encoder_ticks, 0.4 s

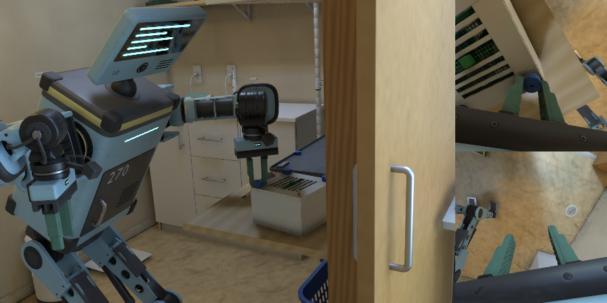R joints 128 103 -73 129 104 -109 5, 290 -473 172, 0 0 -100, 39 -92 0, 50. L joints 122 21 -81 97 -88 100 -163, 492 54 121, 0 1 -100, -86 -51 0, 24. Torso joints 357. Base. Camera 939 -1121 542, -40 88 -26, 92 39 -7
3503,3225,1217,3518,3237,802,2106,50,3431,2282,1129,3156,1047,3183,198,24,357,0,0,2048

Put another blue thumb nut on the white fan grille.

3503,3225,1217,3519,3237,802,2106,50,3432,2283,1130,3159,1048,3183,198,39,357,0,0,2048
